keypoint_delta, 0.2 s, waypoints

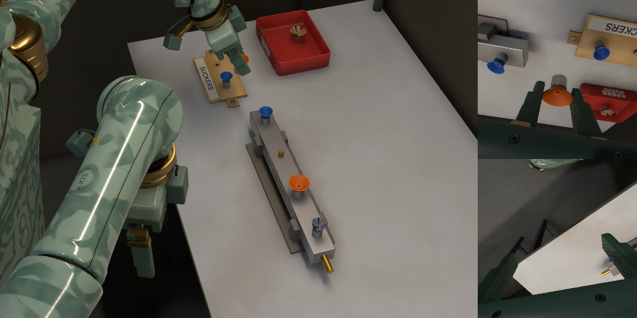R -100 733 525, 0 100 0, 11 0 99, 110. L 13 866 1011, 41 91 11, -24 -1 97, 34. Base. Camera 992, 1 75 66, 100 -1 0

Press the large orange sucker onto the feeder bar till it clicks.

R500500500500500499500500499 L542501409512500477496500494 B500500500
